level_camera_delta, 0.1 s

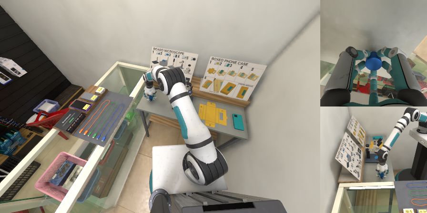R -89 791 655, 0 100 0, -77 0 -63, 41, tips 0 -28 147, 26 -9 147, 17 23 147, -17 23 147, -27 -9 147. Base. Camera 847, 0 82 57, 100 0 0

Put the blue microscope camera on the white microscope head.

R500500500500500500483t500501500i499501500m500499500r501499500l501501500
